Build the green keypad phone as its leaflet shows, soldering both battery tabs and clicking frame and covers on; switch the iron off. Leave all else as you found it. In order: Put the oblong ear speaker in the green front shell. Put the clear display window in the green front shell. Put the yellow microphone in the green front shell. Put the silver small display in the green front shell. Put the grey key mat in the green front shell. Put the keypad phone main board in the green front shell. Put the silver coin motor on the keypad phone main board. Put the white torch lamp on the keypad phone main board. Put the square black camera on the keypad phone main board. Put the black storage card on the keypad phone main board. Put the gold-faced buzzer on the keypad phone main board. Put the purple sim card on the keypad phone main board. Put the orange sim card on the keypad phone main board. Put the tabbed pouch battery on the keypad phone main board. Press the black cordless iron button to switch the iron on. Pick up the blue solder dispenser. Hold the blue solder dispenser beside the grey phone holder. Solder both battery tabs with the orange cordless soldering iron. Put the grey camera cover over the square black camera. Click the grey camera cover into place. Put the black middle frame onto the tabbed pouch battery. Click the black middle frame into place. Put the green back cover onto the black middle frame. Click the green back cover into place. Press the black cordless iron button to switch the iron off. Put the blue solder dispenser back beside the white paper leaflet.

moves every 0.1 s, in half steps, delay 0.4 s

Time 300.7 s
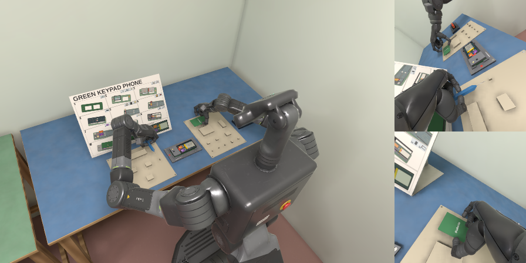C547 R531746505485599491447500585035t515512611i515581612m506544574r490541566l478539559e626709465 L468743454500600500421500439002t518465606i518442608m506455563r490457556l478458551e459710368

R499498497
hold
hold
hold
hold
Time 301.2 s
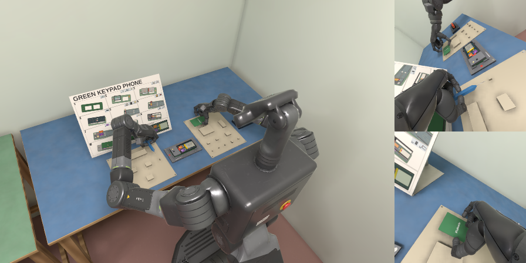C547 R531746505485599491447500585035t515512611i515581612m506544574r490541566l478539559e626709465 L468743454500600500421500439002t518465606i518442608m506455563r490457556l478458551e459710368

hold
hold
hold
R501508498
R500518500
